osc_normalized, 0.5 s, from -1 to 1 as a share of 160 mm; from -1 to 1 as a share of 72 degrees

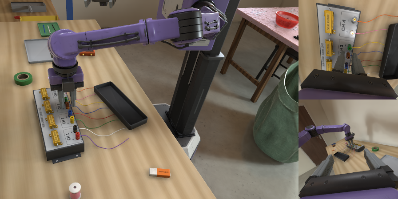R 445 -47 225, 32 94 -7, 93 -33 -15, 94. L 599 397 65, 0 0 -100, -99 -13 0, 24. Camera 605 1040 630, -32 -71 -63, -95 28 16

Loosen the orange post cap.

[0.000, 0.000, 0.000, 0.000, 0.000, 0.000, -1.00, 0.003, -0.001, 0.000, 0.000, 0.001, 0.039, 1.00]
